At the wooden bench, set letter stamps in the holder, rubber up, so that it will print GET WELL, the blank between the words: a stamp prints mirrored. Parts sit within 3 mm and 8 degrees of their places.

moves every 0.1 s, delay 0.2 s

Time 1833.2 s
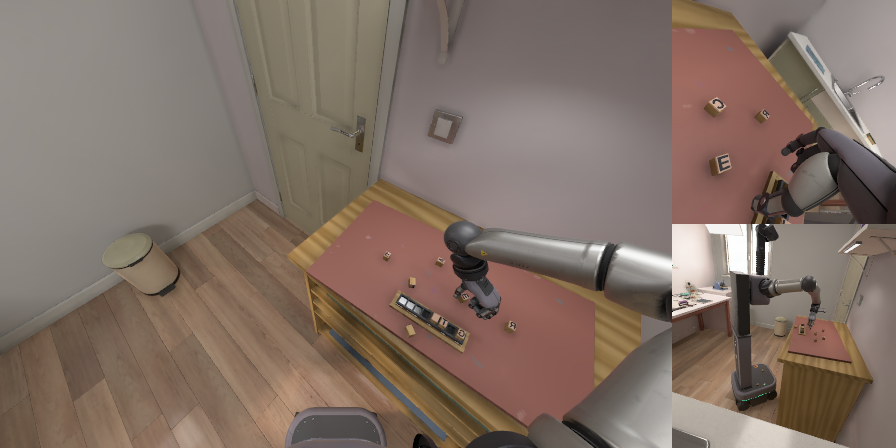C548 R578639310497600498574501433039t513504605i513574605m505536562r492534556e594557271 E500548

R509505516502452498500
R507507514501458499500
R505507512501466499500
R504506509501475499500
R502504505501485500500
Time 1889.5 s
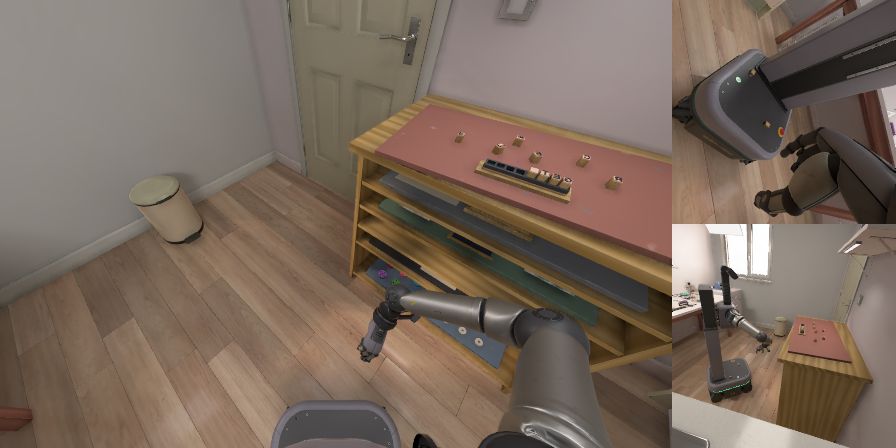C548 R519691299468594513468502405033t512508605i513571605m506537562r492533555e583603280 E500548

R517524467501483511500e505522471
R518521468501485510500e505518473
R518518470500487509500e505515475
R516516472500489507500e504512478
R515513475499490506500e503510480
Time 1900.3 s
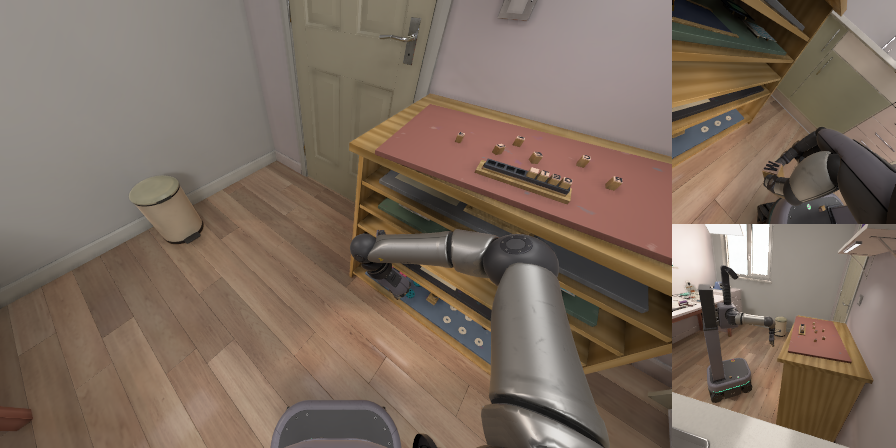C548 R541656331512598518582500442005t514527604i513550605m506538552r492536547e566578300 E500548

R527442522516491491500e507449484
R525445519513494493500e507455482
R523450515511496494500e506461482
R520456511509497495500e506468482
R517463507508498496500e505474484
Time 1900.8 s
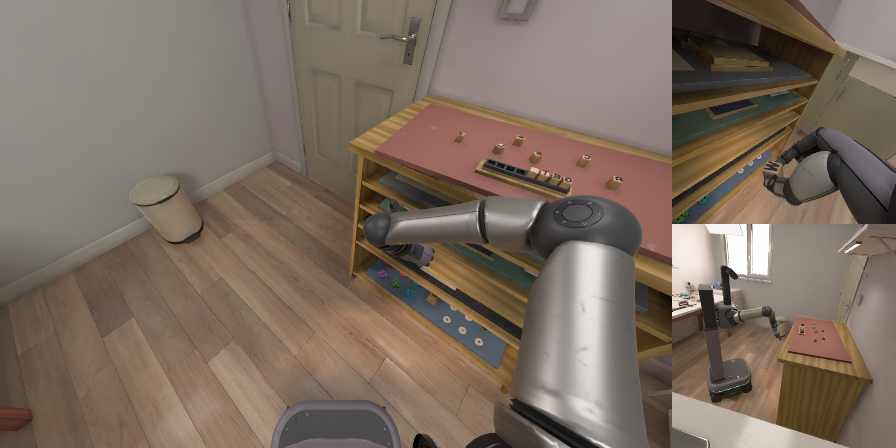C548 R553631343521588543590500456005t514527604i513550605m506538552r492536547e568554295 E500548

R514471505506499497500e503480487
R510479503504500498500
R505487502
R502493500501500499500
hold
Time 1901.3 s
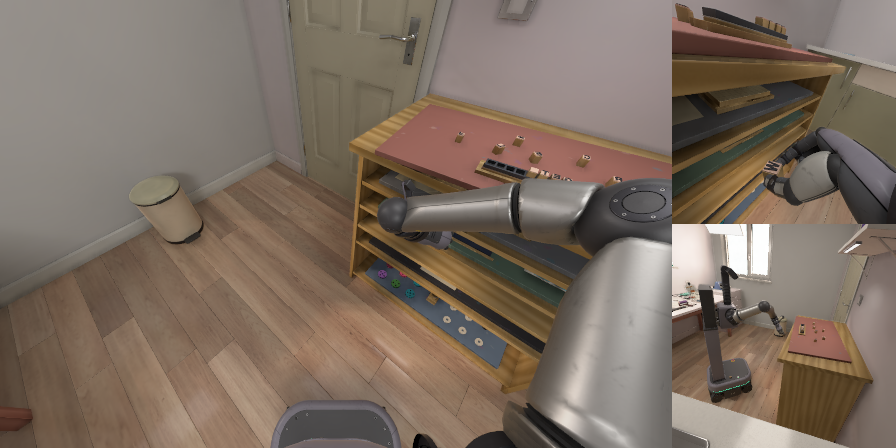C548 R559618346524583551591500458005t514527604i513550605m506538552r492536547e570543289 E500548

hold
hold
hold
hold
R498499499
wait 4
R499497500
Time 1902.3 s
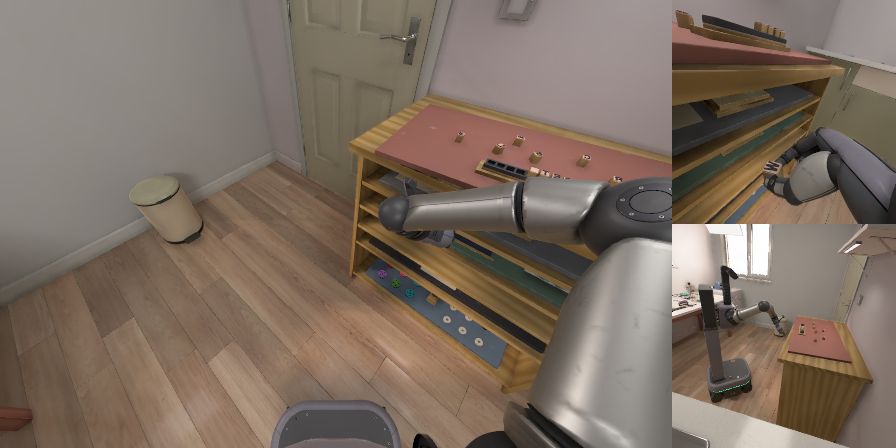C548 R560617346524582552591500458005t514527604i513550605m506538552r492536547e570543288 E500548

R499493500e499494500
R499487499e499487500
R499481499e499481500
R499475499e500477500
R499470499e501473499
R499467500e501471499
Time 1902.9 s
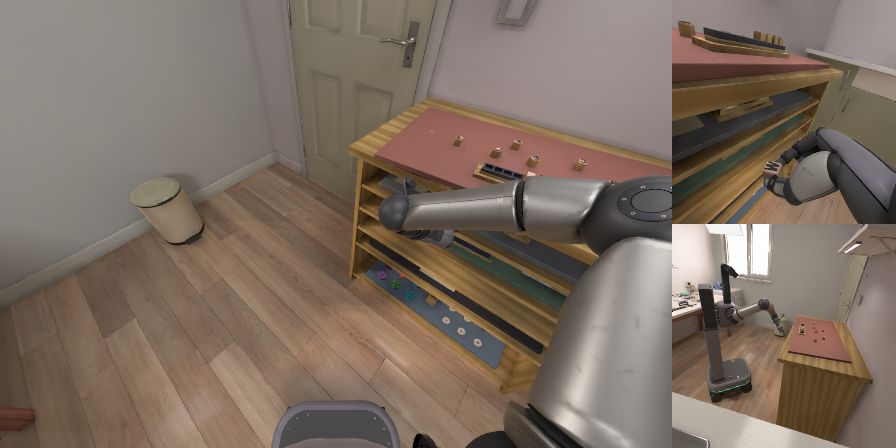C548 R560616346524582552591500458005t514527604i513550605m506538552r492536547e570543288 E500548

R499468499e500470499
R499470500e500471500
R499470499e500471500
R499470500e500471500
R499470499e500471500
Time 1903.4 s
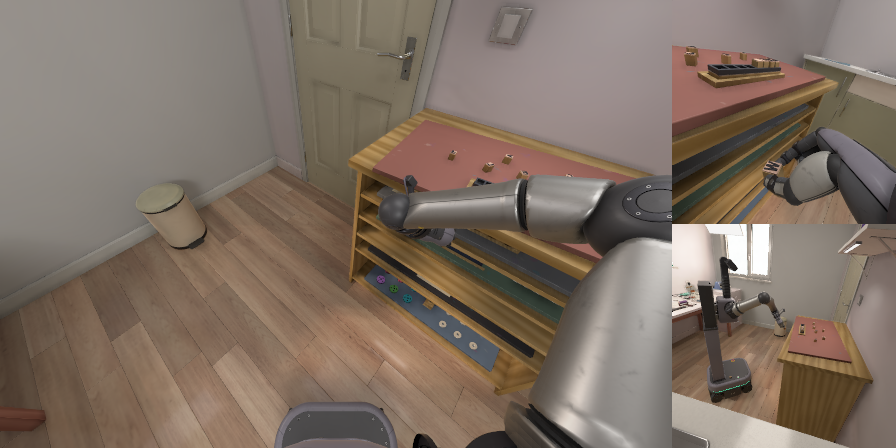C548 R560615346524582552591500458005t514527604i513550605m506538552r492536547e570543287 E500548

R499471499e500472500
R499471499e500472500
R499471500e500472500
R499471500e500472500
R499472500e500472500
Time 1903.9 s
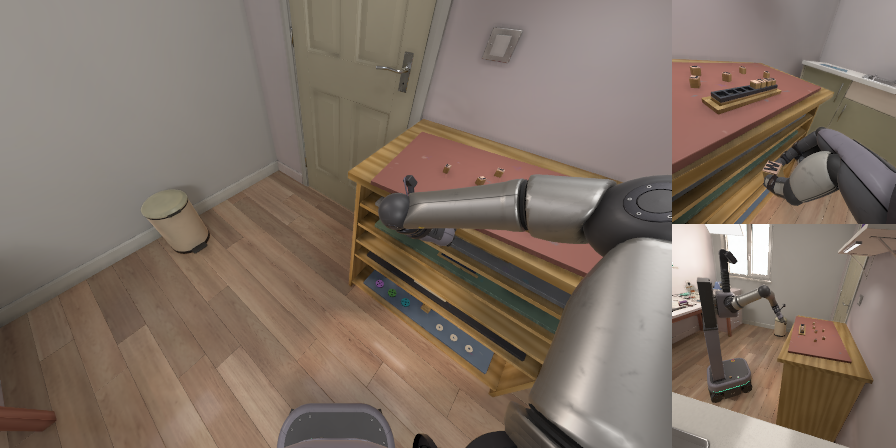C548 R560615346524582552591500458005t514527604i513550605m506538552r492536547e570543287 E500548

R499472499e500472500
R499473499e500473500
R499473499e500473500
R499472499e500473500
R499472499e500473500
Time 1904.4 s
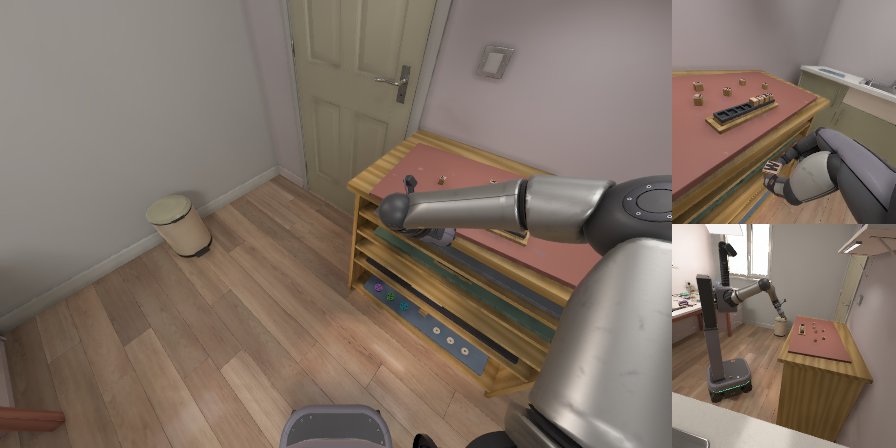C548 R560615346524582552591500458005t514527604i513550605m506538552r492536547e570543287 E500548

R499473499e500473500
R499476500e499475502
R499481500e499479503
R499488500e499486502
hold
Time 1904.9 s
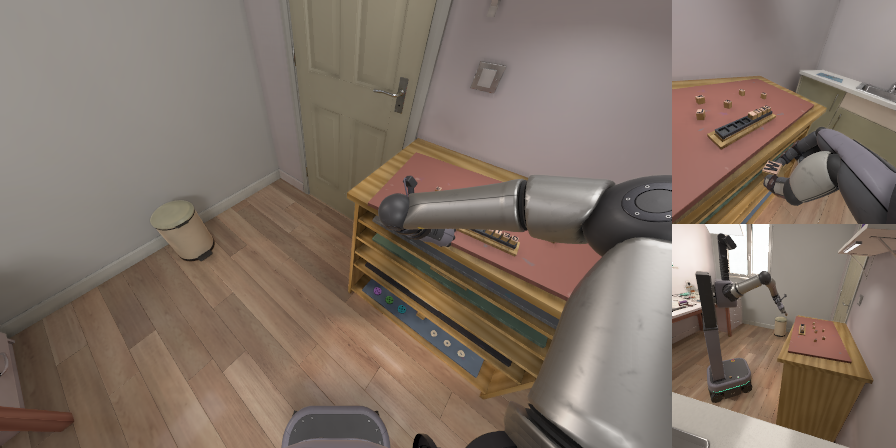C548 R560616346524582552591500458005t514527604i513550605m506538552r492536547e570543287 E500548

hold
R499498499
hold
Rt500510497
hold
B501500500
B506497499
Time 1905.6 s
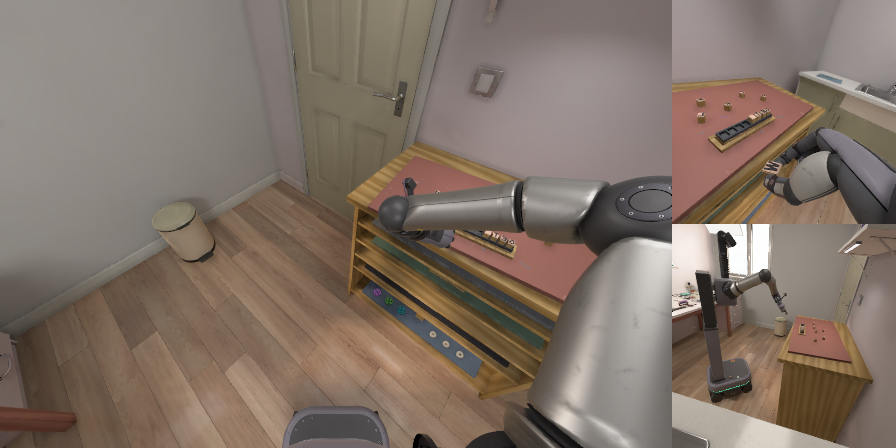C548 R560617346524582552591500458005t513527604i513550605m506538552r492536547e570542288 E500548

B517492498
B531486497
B542481497
B550478496
B553477495
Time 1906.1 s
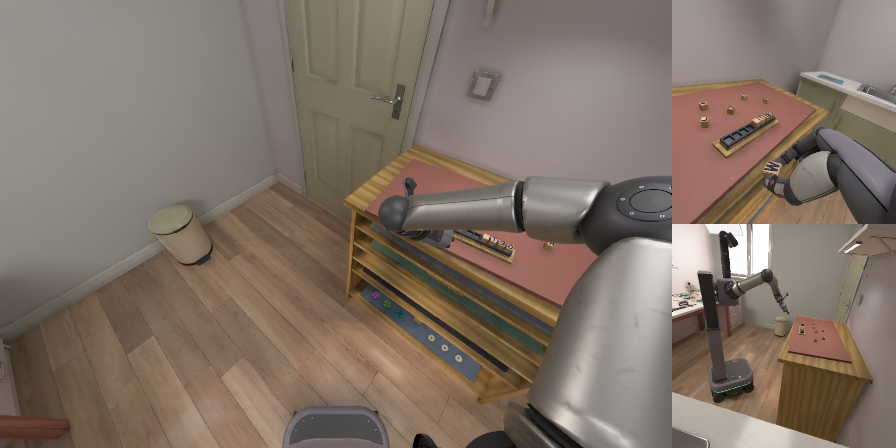C547 R560616346524582552591500458005t513527604i513550605m506538552r492536547e571542290 E500548

B553477495
B548478496
B541481496
B531486497
B519492498
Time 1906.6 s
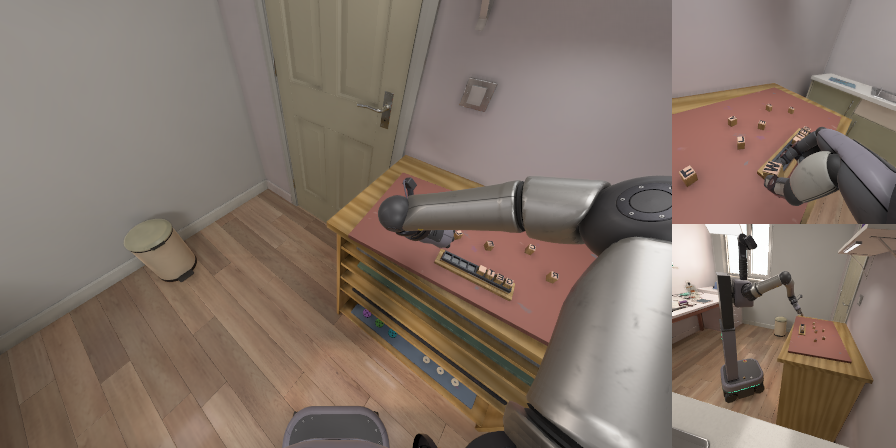C548 R560617346524582552591500458005t513527604i513550605m506538552r492536547e570542287 E500548

hold
hold
hold
hold
hold
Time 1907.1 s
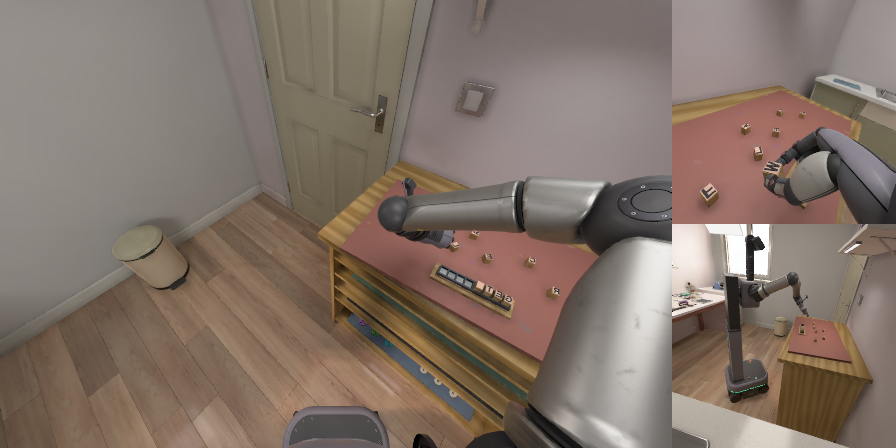C548 R559616345524582552591500458005t513527604i513550605m506538552r492536547e570542287 E500548

hold
hold
hold
R499502501
R499506503
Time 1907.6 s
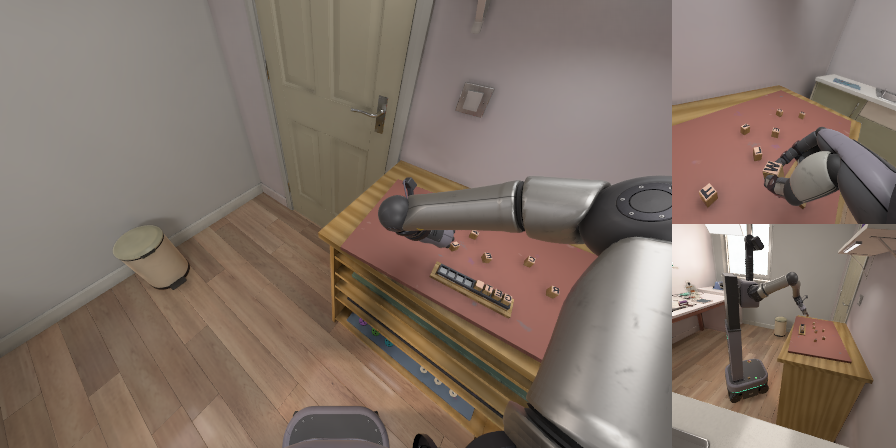C548 R560617346524582552591500458005t513527604i513550605m506538552r492536547e570542288 E500548

R498512505
R498516507
R498519509500501500500
R498522510
R498523511
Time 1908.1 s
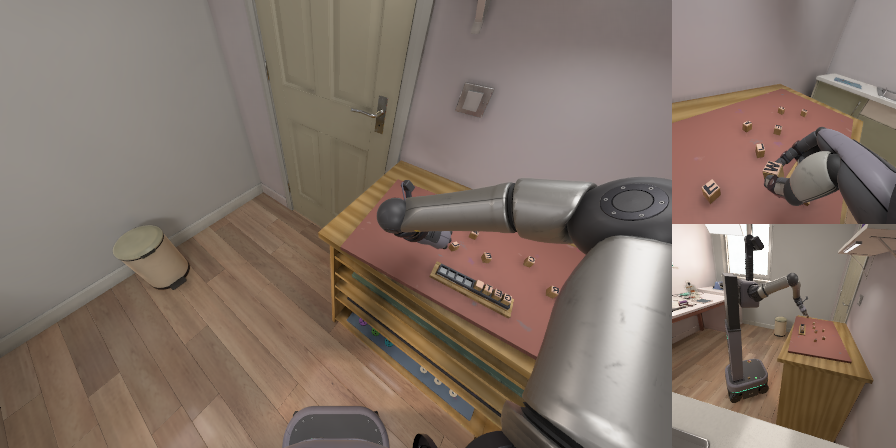C548 R559620347524582552591500458005t513527604i513550605m506538552r492536547e568544290 E500548

R498523511501501500500
R498522510
R498520509
R499516507
R499512505
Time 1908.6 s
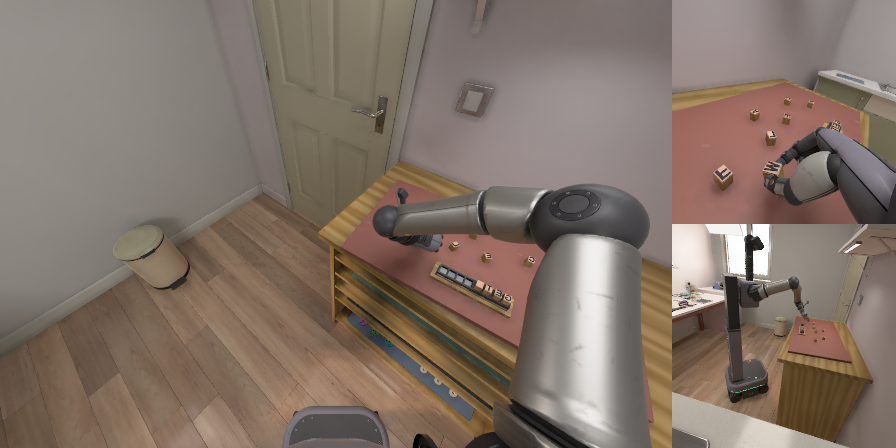C548 R559630352525582552590500456005t513527604i513550605m506538552r492536547e565551295 E500548

R499509503
R499508500
R498505498t502510497
R497503496
R497502495
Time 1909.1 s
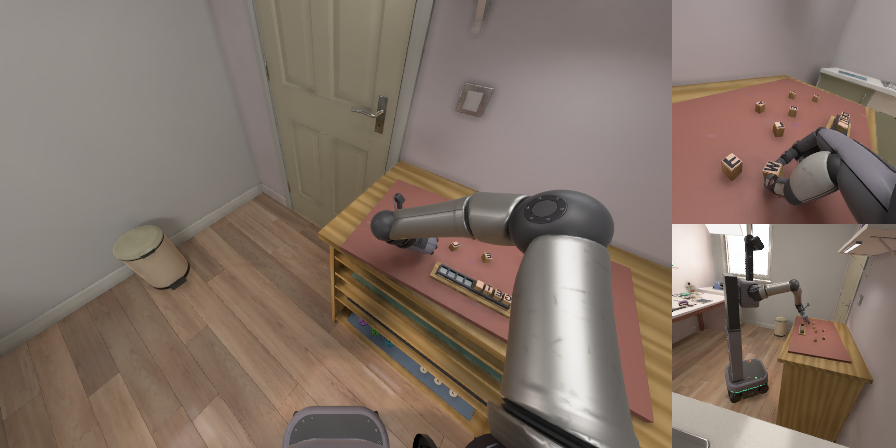C548 R559636355525582552590500456005t513527604i513550605m506538552r492536547e563555298 E500548

R497502495
hold
hold
hold
hold
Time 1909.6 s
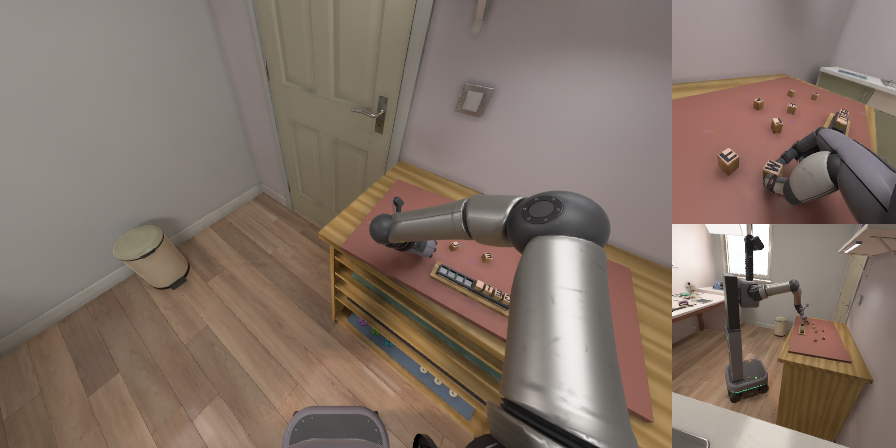C548 R558637353525582552590500456005t514527604i513550605m506538552r492536547e562555298 E500548

Rt500505499i500495499
Rt499500500i500500501
Rt500498500i500501500
Rt500497500i500503500
R499495500t500496500i500504499
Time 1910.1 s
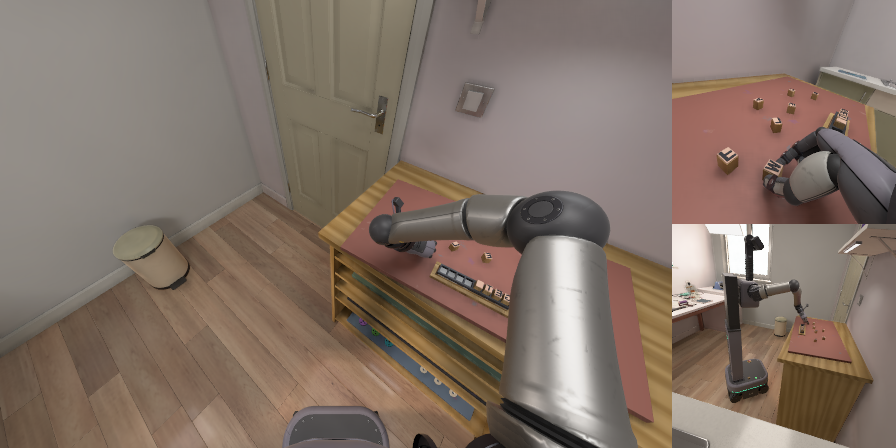C548 R558637353525582552590500456006t514526604i513551605m506538552r492536547e562555298 E500548

R499490500t500492500i500509500m500500502r500499502
R499484499499500500500t500485500i500517500m500499506r500498505
R500480499497500501500t499483500i499519500m500499507r500498506
R500479500493500503500m500499506r500498505
R500481502489500505500i500507500m500500505r500499504
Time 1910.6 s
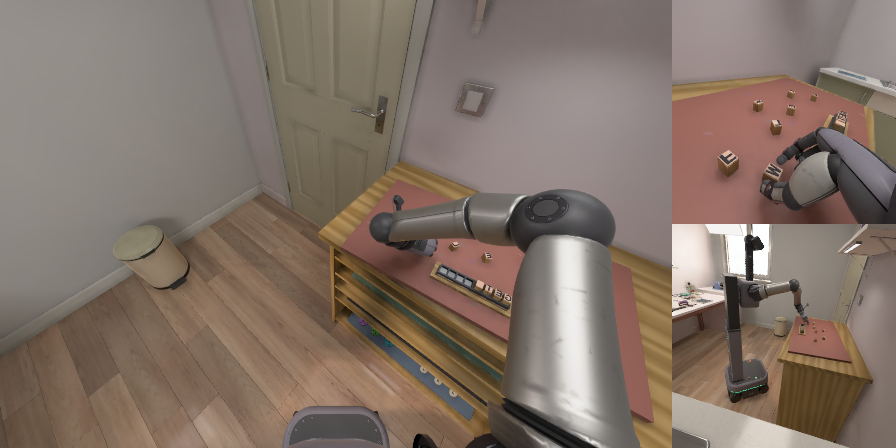C548 R558635353525582551590500456019t514517604i513561605m506538554r492535549e563554297 E500548

R500486503484500508500
R501491503480500509500
R501495504478500511500
R501497504477500511500
R501499503478500511500
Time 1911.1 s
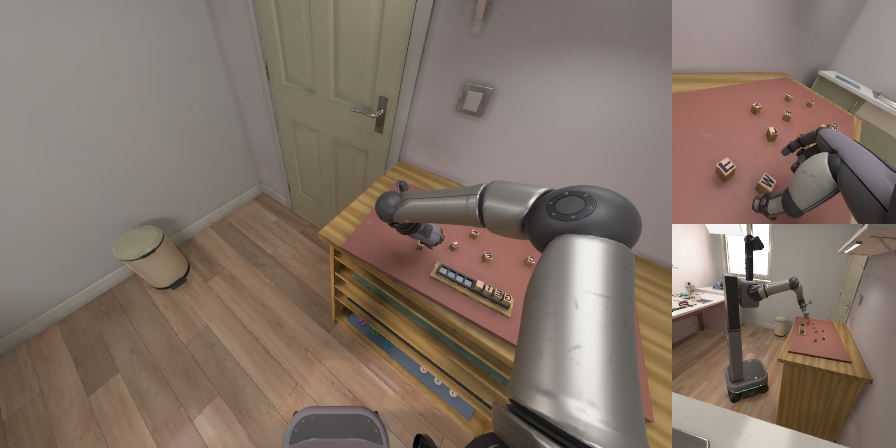C548 R559629353518592536590500456039t512504604i513575605m506537562r492533555e565551295 E500548

R500499503480500510500
R500499502484500508500
R499499502488500506500
hold
hold
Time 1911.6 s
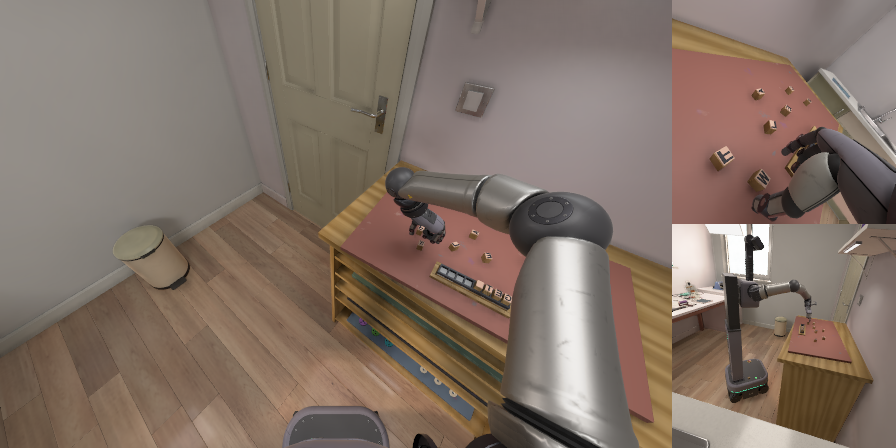C548 R559628354503600506590500456039t512504604i513575605m506537562r492533555e563556298 E500548

R499498499499500501500
hold
hold
hold
R499494499
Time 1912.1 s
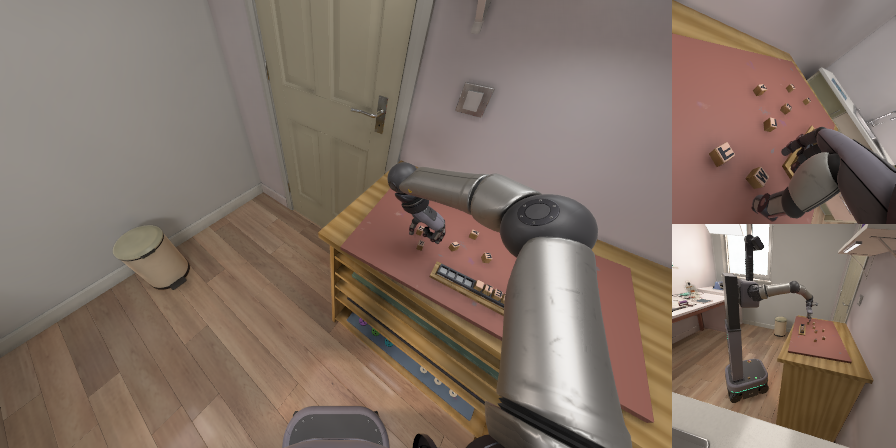C548 R559628354500600500590500456039t512504604i513575605m506537562r492533555e562557299 E500548

R500489499500500499500
R500483499
R499480499
R499480499
R499483499
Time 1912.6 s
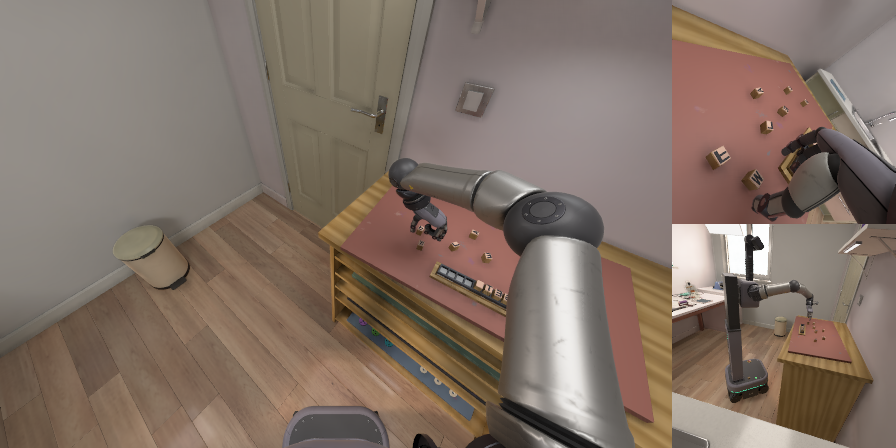C548 R559625354500600500590500456039t512504604i513575605m506537562r492533555e562556298 E500548

R499489499
R499494499
hold
hold
hold
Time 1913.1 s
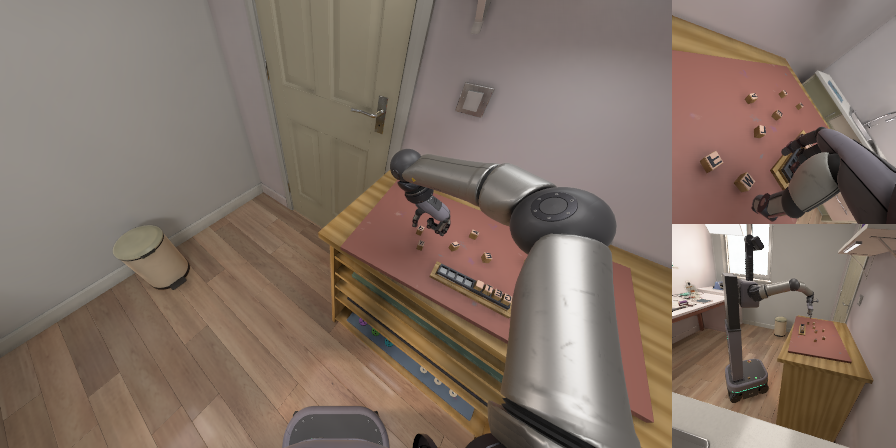C548 R559620354500600500590500456039t512504604i513575605m506537562r492533555e562553297 E500548

hold
B499501500
B495504500
B488511500
B479519500
B470526500
B463532500
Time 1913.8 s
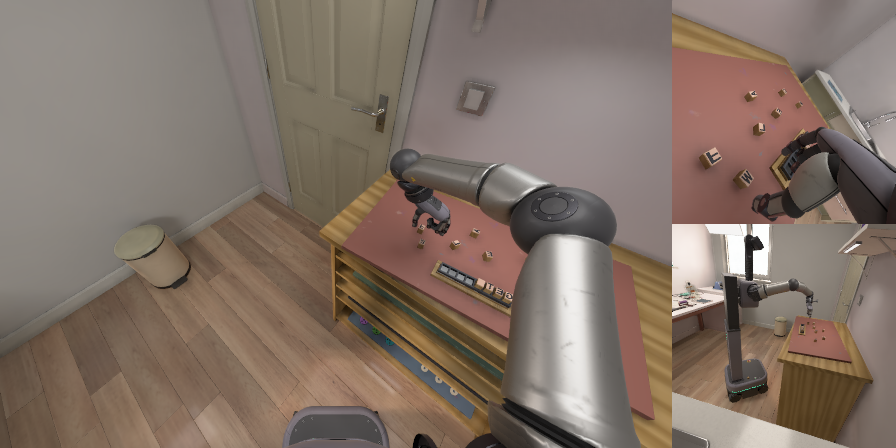C548 R558620354500600500590500456039t512504604i513575605m506537562r492533555e561553296 E500548

B458537500
B454540499
B452542499
B452542500
B453541500
